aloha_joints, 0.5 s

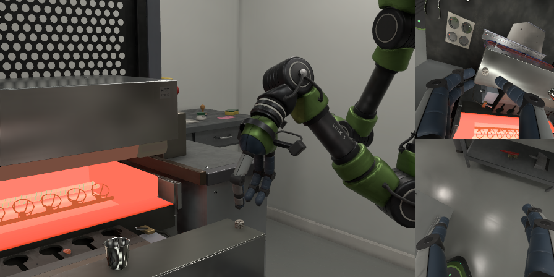R joints 61 21 94 51 -109 56, 463 -648 5, 51 -26 -82, -36 -93 8, 126, tips 0 -75 146, 12 74 147, -12 74 147. L joints 8 13 127 -30 -101 -142, 523 339 91, 17 2 -98, 50 86 11, 36, tips 0 27 145, 12 -26 147, -12 -26 147. Torso joints 652. Camera 536 1137 356, 8 -98 -19, -100 -8 0
[0.145, 0.232, 2.215, -0.532, -1.761, -2.484, 0.28, 0.000, 0.027, 0.145, 0.012, -0.026, 0.147, -0.012, -0.026, 0.147, 1.062, 0.365, 1.639, 0.892, -1.896, 0.978, 1.00, 0.000, -0.075, 0.146, 0.012, 0.074, 0.147, -0.012, 0.074, 0.147, 0.652]

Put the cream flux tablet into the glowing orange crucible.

[0.151, 0.275, 2.042, -0.521, -1.781, -2.471, 0.29, 0.000, 0.027, 0.146, 0.012, -0.026, 0.147, -0.012, -0.026, 0.147, 1.063, 0.364, 1.640, 0.892, -1.896, 0.978, 1.00, 0.000, -0.075, 0.146, 0.012, 0.074, 0.147, -0.012, 0.074, 0.147, 0.652]
